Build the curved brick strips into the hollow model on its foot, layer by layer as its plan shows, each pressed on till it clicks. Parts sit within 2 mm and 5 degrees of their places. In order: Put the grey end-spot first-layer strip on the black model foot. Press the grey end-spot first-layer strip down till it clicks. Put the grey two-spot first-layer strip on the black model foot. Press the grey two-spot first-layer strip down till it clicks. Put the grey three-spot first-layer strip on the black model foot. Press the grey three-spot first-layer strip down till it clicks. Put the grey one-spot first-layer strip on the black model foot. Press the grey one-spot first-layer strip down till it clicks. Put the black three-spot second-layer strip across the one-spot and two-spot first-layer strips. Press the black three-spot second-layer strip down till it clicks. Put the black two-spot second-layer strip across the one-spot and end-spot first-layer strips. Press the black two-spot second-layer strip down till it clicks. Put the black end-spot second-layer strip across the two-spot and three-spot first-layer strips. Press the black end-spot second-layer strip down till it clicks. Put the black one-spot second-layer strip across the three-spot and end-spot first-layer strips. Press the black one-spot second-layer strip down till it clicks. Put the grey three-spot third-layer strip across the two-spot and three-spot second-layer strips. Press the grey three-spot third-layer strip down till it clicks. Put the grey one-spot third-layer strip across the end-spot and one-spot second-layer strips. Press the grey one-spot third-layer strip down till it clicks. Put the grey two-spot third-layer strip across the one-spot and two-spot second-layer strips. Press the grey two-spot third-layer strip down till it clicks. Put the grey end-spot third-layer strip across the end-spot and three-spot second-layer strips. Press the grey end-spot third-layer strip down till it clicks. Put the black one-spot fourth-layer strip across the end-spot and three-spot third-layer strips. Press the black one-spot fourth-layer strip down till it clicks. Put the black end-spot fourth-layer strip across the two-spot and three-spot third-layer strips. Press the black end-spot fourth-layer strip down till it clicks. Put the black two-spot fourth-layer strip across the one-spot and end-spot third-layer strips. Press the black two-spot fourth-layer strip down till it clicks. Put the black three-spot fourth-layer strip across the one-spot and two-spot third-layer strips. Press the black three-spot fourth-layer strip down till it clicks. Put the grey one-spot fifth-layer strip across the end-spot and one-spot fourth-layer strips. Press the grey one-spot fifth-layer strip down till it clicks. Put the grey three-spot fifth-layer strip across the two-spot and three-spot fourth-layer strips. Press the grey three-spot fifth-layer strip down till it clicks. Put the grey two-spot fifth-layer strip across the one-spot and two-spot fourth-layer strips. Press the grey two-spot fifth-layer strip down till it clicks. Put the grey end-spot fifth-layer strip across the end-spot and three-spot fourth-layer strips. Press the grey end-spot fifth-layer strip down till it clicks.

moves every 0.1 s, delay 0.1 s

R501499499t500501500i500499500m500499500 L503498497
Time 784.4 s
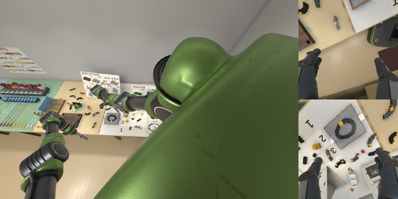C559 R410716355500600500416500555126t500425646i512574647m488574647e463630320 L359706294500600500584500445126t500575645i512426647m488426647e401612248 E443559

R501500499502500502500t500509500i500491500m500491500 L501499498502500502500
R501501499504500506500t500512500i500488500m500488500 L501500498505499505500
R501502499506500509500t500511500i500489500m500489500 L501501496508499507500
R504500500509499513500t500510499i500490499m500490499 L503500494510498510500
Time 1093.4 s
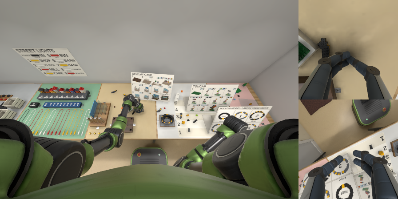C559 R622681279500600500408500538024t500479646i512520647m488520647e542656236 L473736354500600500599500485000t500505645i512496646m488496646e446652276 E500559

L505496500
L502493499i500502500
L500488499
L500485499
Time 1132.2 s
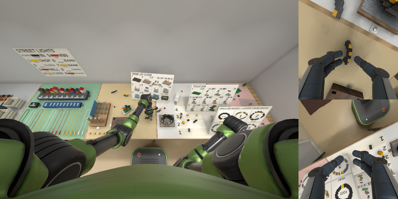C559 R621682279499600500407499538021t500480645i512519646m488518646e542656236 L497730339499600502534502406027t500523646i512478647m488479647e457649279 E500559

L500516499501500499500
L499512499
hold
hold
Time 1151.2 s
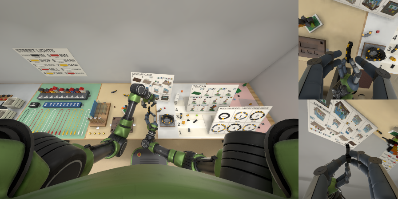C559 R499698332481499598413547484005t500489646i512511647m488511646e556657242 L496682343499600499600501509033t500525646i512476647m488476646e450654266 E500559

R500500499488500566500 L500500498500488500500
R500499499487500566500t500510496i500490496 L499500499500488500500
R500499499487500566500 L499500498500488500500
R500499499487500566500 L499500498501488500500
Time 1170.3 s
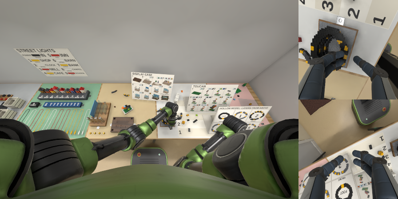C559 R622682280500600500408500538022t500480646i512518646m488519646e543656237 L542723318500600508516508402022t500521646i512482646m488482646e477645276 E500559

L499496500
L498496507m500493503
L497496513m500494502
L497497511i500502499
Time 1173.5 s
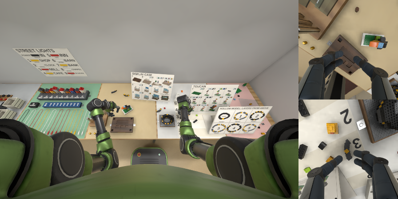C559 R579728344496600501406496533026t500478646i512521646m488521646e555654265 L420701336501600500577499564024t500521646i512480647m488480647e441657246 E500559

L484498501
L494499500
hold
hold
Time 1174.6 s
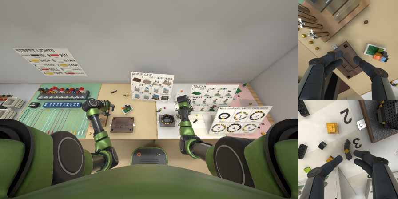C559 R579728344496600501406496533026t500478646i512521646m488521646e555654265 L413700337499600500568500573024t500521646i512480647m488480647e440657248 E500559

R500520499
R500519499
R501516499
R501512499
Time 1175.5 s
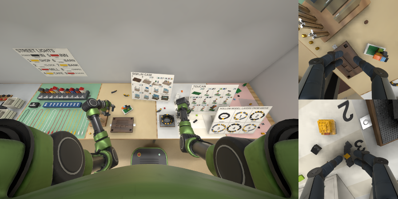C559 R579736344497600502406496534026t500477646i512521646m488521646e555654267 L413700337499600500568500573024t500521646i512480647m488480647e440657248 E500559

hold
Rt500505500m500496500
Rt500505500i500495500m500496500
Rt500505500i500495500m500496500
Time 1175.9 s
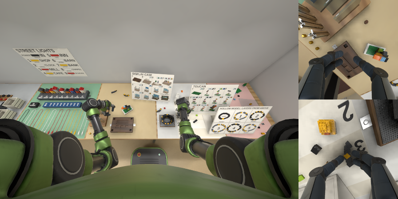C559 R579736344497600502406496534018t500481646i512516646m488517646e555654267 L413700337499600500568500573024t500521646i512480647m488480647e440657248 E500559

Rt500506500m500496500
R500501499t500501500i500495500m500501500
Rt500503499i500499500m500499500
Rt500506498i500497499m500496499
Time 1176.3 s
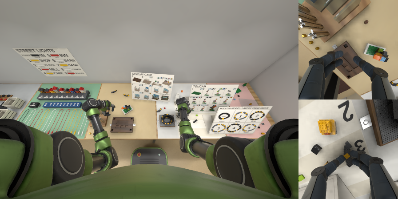C559 R579736344497600502406496534014t500483646i512513647m488516647e555654268 L413700337499600500568500573024t500521646i512480647m488480647e440657248 E500559

Rt500506498
R500502499
R500504499
R500505499
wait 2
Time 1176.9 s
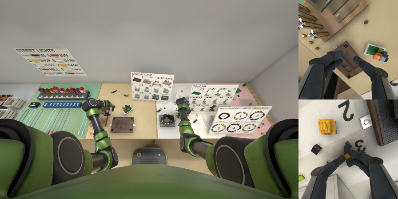C559 R580737345497600502406497534013t500484645i512513647m488516647e555654268 L413700338499600500568500573024t500521646i512480647m488480647e440657248 E500559

hold
R499493499
R499480499500498501500 L501499500
R497465498500491500500
R494456497500481500500
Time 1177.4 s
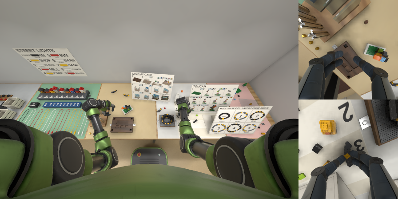C559 R579734344496600501406496533013t500485646i512513647m488516647e555654267 L413700337499600500568501573024t500521646i512480647m488480647e440657248 E500559

R483456494500469500500
R472463492500459500500i500496498m500495498
R462475490500454499500
R455486489500451499500
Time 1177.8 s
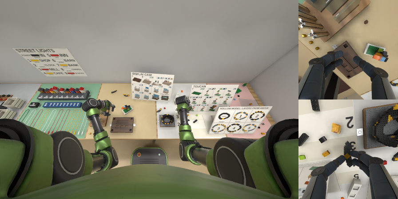C559 R573720343496600500400496499012t500484646i512513647m488516647e553656258 L413700337499600500568500573024t500521646i512480647m488480647e440657248 E500559

R452494489500451500500
R451497488500452501500
R456499489500457501500
R462500490500463501500
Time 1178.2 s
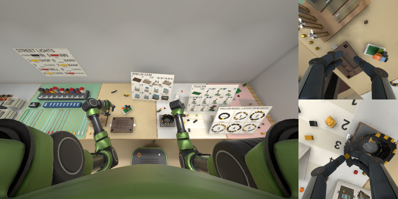C559 R558718339497600498416497447012t500484646i512513646m488515647e552657246 L413700337499600500568500573024t500521646i512480647m488480647e440657248 E500559

R471501493500472501500
R479501495500479501500
R488501496500488501500
hold
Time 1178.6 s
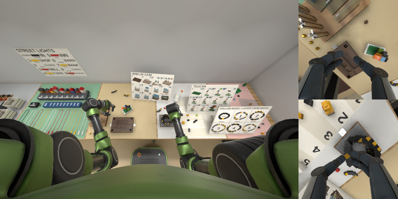C559 R548718337498600497437496422012t500484646i512513646m488515647e553657241 L413700338499600500568500573024t500521646i512480647m488480647e440657248 E500559

R499499499501498501500
hold
hold
hold
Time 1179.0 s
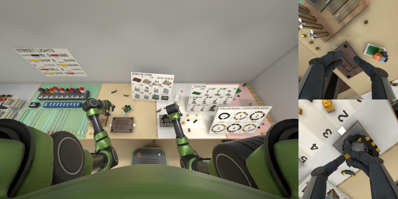C559 R548718337497600497440496420012t500484646i512513646m488515647e553657240 L413700338499600500568500573024t500521646i512480647m488480647e440657248 E500559

R500503498500501500500
R500506498
R501508498
R501507498
R501506499
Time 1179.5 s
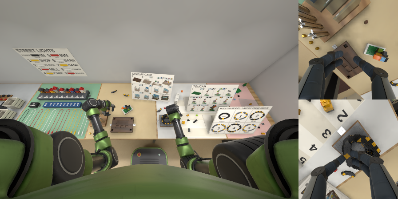C559 R548720337497600497439496421012t500484646i512513646m488515647e553657240 L413700338499600500568500573024t500521646i512480647m488480647e440657248 E500559

R500505499
hold
hold
hold
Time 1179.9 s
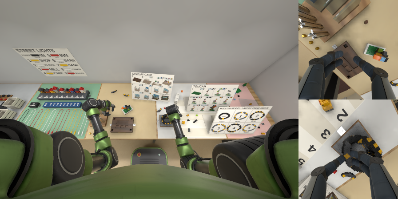C559 R548721337497600497439496421012t500484646i512513646m488515646e553657240 L413700338499600500568500573024t500521646i512480647m488480647e440657248 E500559

Rt500502499i500498499m500498499
Rt500501500i500500501m500500501
Rt500499500i500502500m500502500
Rt500497500i500503500m500503500
Rt500496500i500504500m500504500
Ri500503500m500503500
Ri500503500m500501500
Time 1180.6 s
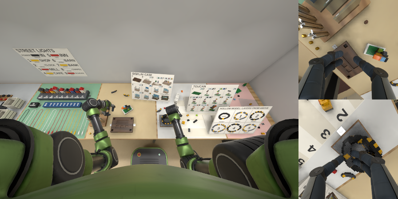C559 R548722337497600497439496421019t500481646i512516647m488519647e553657240 L413700338499600500568500573024t500521646i512480647m488480647e440657248 E500559

hold
R501498499i500502500
R501496499
R501494499
R500492499
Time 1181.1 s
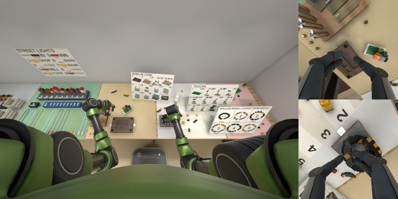C559 R548721337497600497439496421022t500479646i512519647m488519647e553657240 L413700338499600500568500573024t500521646i512480647m488480647e440657248 E500559

R501492500
R502493501
R503496501
hold
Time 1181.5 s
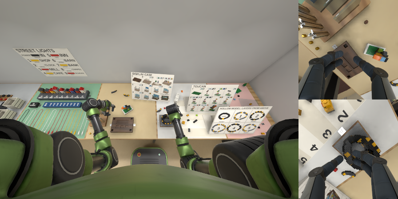C559 R548719337497600497439496421022t500479646i512519647m488519647e553657240 L413700338499600500568500573024t500521646i512480647m488480647e440657248 E500559

R502499500
hold
hold
hold
R504499502
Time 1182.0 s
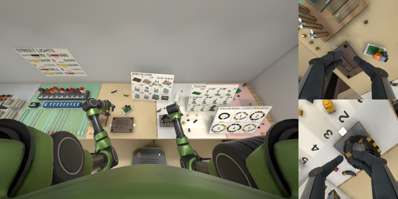C559 R549719337497600497439496421022t500479646i512519647m488519647e553657240 L413700338499600500568500573024t500521646i512480647m488480647e440657248 E500559

R507499505
R509500506
R507502505
R505504502
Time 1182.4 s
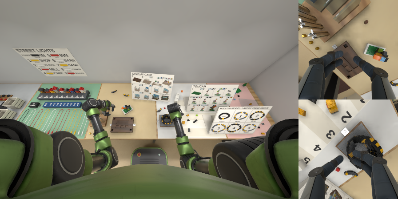C559 R551718339497600497439496421022t500479646i512519647m488519647e553657241 L413700338499600500568500573024t500521646i512480647m488480647e440657248 E500559

R502507500
R501509499
R500512499
R501514499
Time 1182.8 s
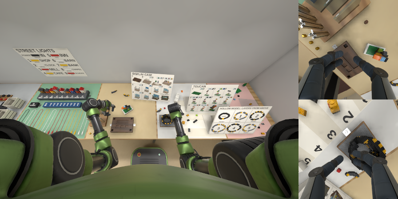C559 R551720340497600497439496421022t500479646i512518646m488519646e553657242 L413700338499600500568500573024t500521646i512480647m488480647e440657249 E500559

R501516499i500501501
Ri500502502
hold
R502508500i500503503m500502503
R501503500i500503504
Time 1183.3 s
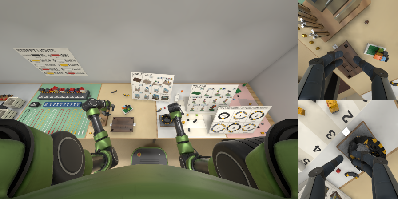C559 R552721341497600497439496421021t500479646i512517644m488518645e553657244 L413700338500600500568500573024t500521646i512480647m488480647e441657250 E500559

R501498499i500504504m500503504
R499496497
R494495494
R490496491
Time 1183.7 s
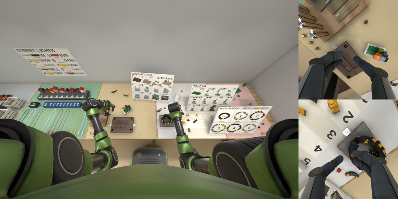C559 R551719340497600497439495421022t500479646i512519647m488519647e553657242 L413700338499600500568500573024t500521646i512480647m488480647e440657248 E500559

R491496491i500501500m500501500
Ri500499499m500499499
Ri500498498m500499498
hold
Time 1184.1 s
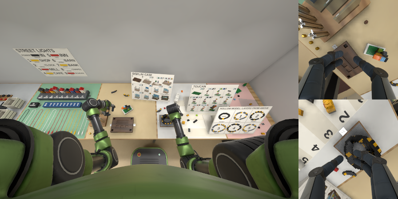C559 R549718338498600497439496421024t500479646i512521648m488520648e553657240 L413700338499600500568500573024t500521646i512480647m488480647e440657248 E500559

hold
hold
hold
R500492505500498500500t500499499i500502500m500501500 L500490498
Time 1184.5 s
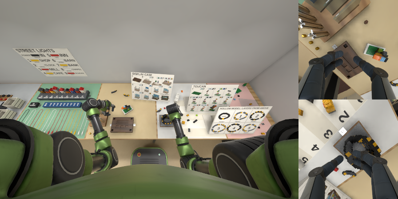C559 R549718337497600497439496421022t500479646i512519646m488519647e553657240 L413700337499600500568500573024t500521646i512480647m488480647e440657248 E500559

R501484514500495500500 L500480498
R501477531501489500500t500499500m500501500 L499469499500499499500
R503476545501483500500 L499464499
R503476558502477499500 L499466499
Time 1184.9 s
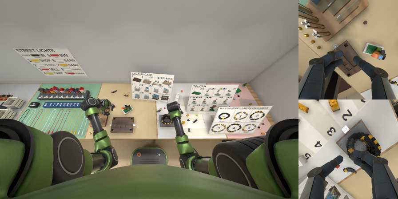C559 R549715342498600497443496418024t500479645i512521646m488520647e553657244 L413695337500600500568500574024t500521646i512480647m488480647e440657249 E500559

R504476564502475499500 L499473499
R503478561503476499500 L500484499
R503480553502479499500
R502485540502484499500
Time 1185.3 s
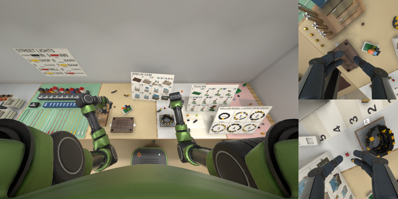C559 R550707361499600498466498406025t500478646i512521646m488520647e551656259 L413686337500600500567500574024t500521646i512480647m488480647e439657251 E500559

R502488529502489500500 L500498498
R501493516501493500500
hold
hold
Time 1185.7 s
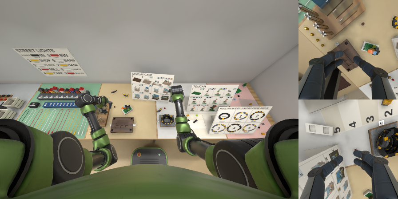C559 R550703373500600499481499402025t500478646i512521646m488520647e551653269 L413685337500600500567500574024t500521646i512480647m488480647e438657251 E500559

hold
hold
B500502500
B501507500
B503515500
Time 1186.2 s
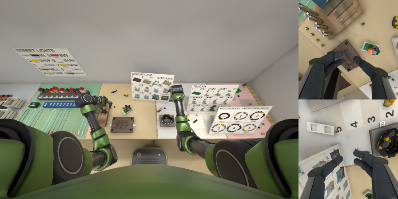C559 R550703373500600500482500402025t500478646i512521646m488520647e551653270 L412685337500600500567500574024t500521646i512480647m488480647e438657251 E500559

B505524500
B506532500
B507539500
B508546500
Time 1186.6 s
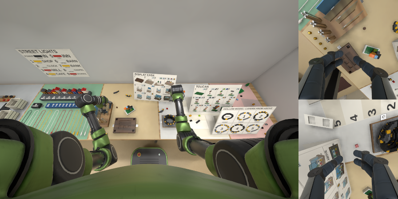C559 R549703373500600500482500402025t500478646i512521646m488520647e550653270 L412685337500600500567500574024t500521646i512480647m488480647e437657251 E500559

B509552499
B510557499
B511562500
B511566500
